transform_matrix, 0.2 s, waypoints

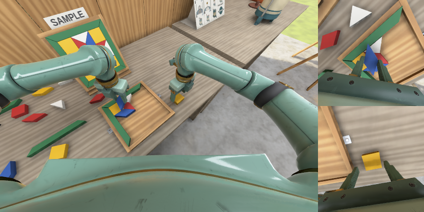R 439 -105 51, 0 1 -100, 65 -76 -1, 72. L 405 171 71, 0 1 -100, -23 -97 -1, 37. Base. Camera 140 -1 484, 48 -1 -88, -2 -100 0
right matrix: 0.756 0.655 -0.003 0.439 0.655 -0.756 0.010 -0.105 0.004 -0.010 -1.000 0.051; gripper: 0.072
left matrix: 0.973 -0.233 -0.003 0.405 -0.233 -0.973 0.010 0.171 -0.005 -0.009 -1.000 0.071; gripper: 0.037
base: 0.000 0.000 0.000

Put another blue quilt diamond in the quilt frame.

right matrix: 0.756 0.655 -0.004 0.439 0.655 -0.756 0.011 -0.104 0.005 -0.011 -1.000 0.051
left matrix: 0.992 -0.130 0.005 0.419 -0.130 -0.992 0.001 0.135 0.004 -0.001 -1.000 0.066; gripper: 0.027
